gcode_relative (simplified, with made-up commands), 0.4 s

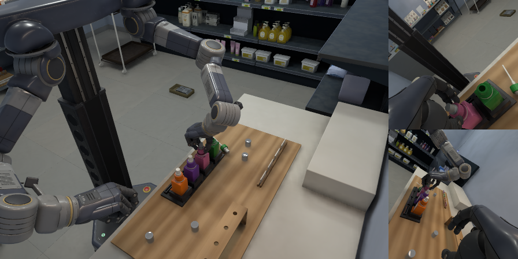R 465 -347 230, 12 32 -94, 32 88 34, 36, tips 15 22 124, 24 72 125, 6 72 125, -10 40 66, -22 40 59. L 446 39 122, 0 0 -100, 99 -17 0, 21, tips 15 -29 124, 24 -65 125, 5 -65 125, -10 -43 56, -22 -42 51. Base. Camera 859 -578 803, -45 63 -63, 84 55 -5

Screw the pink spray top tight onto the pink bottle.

T1 G91 G1 X0.0 Y0.0 Z0.0 A0.0 B0.0 C0.0 S35.4
T2 G91 G1 X-0.1 Y-0.5 Z0.0 A0.3 B-0.1 C0.5 S30.3
T2 M100 (thumb) 0.0 6.1 0.1
T2 M100 (index) 0.1 -5.4 0.1
T2 M100 (middle) -0.4 -5.1 0.2
T2 M100 (ring) 0.1 0.2 1.4
